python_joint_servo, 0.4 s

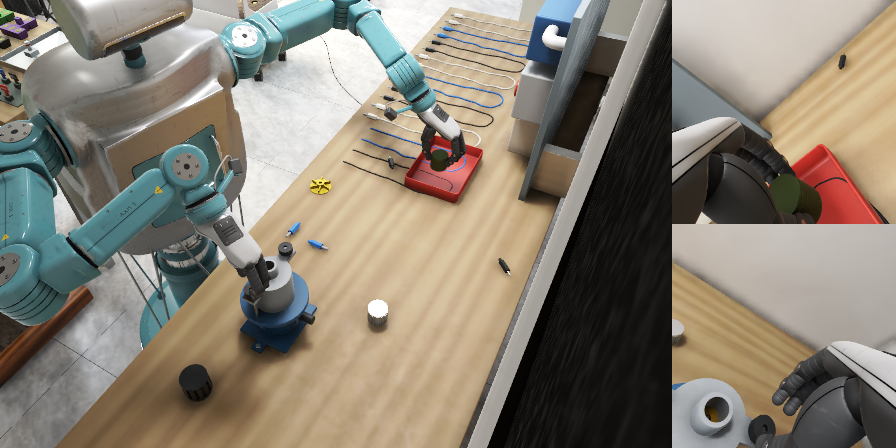R joints 97 30 -73 118 56 -103 83, 507 -90 198, 0 1 -100, 100 -8 0, 31, tips 15 24 124, 21 70 125, 4 70 125. L joints 72 93 -71 114 58 -54 53, 473 494 86, 1 0 -100, -94 -34 -1, 33, tips 15 -21 124, 21 -69 125, 4 -70 125. Torso joints 230. Camera 1016 -354 920, -50 46 -73, 70 71 -3
right.servo_j([1.698, 0.516, -1.268, 2.058, 0.980, -1.806, 1.453])
right.gripper.move(0.031)
right.move_thumb(0.015, 0.024, 0.124)
right.move_index(0.021, 0.070, 0.125)
right.move_middle(0.004, 0.070, 0.125)
left.servo_j([1.259, 1.629, -1.248, 1.986, 1.004, -0.937, 0.931])
left.gripper.move(0.033)
left.move_thumb(0.015, -0.021, 0.124)
left.move_index(0.021, -0.069, 0.125)
left.move_middle(0.004, -0.070, 0.125)
torso.move(0.230)

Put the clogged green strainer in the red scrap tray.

right.move_thumb(0.015, 0.024, 0.125)
right.move_index(0.021, 0.069, 0.125)
right.move_middle(0.004, 0.069, 0.125)
left.servo_j([1.250, 1.625, -1.256, 1.983, 0.993, -0.926, 0.943])
left.gripper.move(0.018)
left.move_thumb(0.016, -0.034, 0.122)
left.move_index(0.020, -0.060, 0.123)
left.move_middle(0.004, -0.065, 0.124)
